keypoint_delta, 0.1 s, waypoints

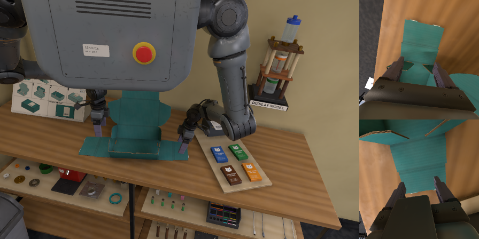R 90 787 903, -21 98 -1, -3 0 100, 76. L -305 717 900, 0 100 0, -4 0 100, 76. Base. Camera 836, 6 57 82, 99 -10 0

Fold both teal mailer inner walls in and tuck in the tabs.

R538494512544506501544505501 L380561495501501501501501501 B500500500
